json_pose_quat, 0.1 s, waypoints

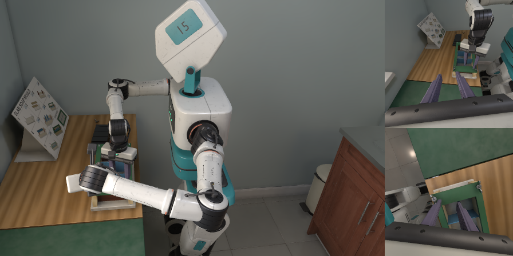R 353 90 110, 0 0 -100, 92 -39 0, 48. L 444 284 287, 20 -74 -64, -97 -26 0, 44. Base. Camera 291 1126 1004, -17 -84 -52, -98 16 7
{"right": {"position": [0.353, 0.090, 0.110], "rotation": [0.002, 0.834, 0.551, 0.001], "gripper": 0.048}, "left": {"position": [0.444, 0.284, 0.287], "rotation": [0.257, 0.718, -0.553, 0.335], "gripper": 0.044}, "base": [0.000, 0.000, 0.000]}

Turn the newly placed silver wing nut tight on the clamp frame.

{"right": {"position": [0.348, 0.084, 0.110], "rotation": [0.000, 0.818, 0.575, 0.001]}, "left": {"position": [0.443, 0.284, 0.286]}}
